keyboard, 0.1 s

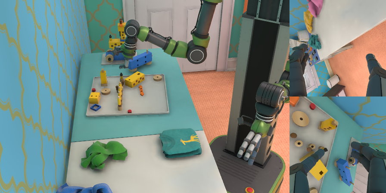R -174 862 1632, -50 71 49, -34 -68 65, 60, tips 0 -39 145, 12 37 147, -12 38 147. L 328 852 855, -45 66 -59, 40 75 53, 126, tips 0 75 145, 12 -74 147, -12 -74 147. Base. Camera 1029, -2 56 83, 100 4 0

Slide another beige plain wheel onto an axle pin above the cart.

R> a11 f9 s9 k3 l2
